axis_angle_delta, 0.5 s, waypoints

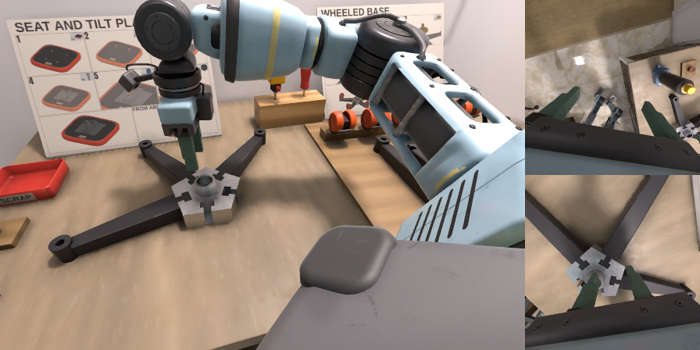R 542 -290 86, -1 1 -100, 65 -76 -1, 48. L 502 265 274, 0 -1 -100, 44 -90 1, 110. Base. Head -52 40. Camera 206 -67 361, 47 -60 -65, -79 -62 0

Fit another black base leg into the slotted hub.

right position: -4.5 -13.7 0.0; rotation: -0.02 0.00 -1.00 35.3
left position: 0.0 -0.1 0.1
base: 0.0 0.0 0.0
